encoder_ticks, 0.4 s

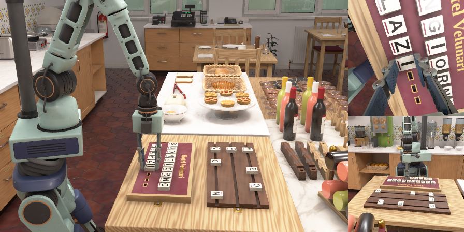R joints 34 21 14 140 -16 20 -78, 318 -111 36, 0 0 -100, 95 -31 0, 35. Torso joints 403. Base. Camera 131 -1329 629, 21 92 -33, 97 -22 -1
2438,2289,2213,3640,1869,2277,1161,35,403,0,0,2048

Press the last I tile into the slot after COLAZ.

2438,2289,2213,3640,1869,2277,1161,47,403,0,0,2048
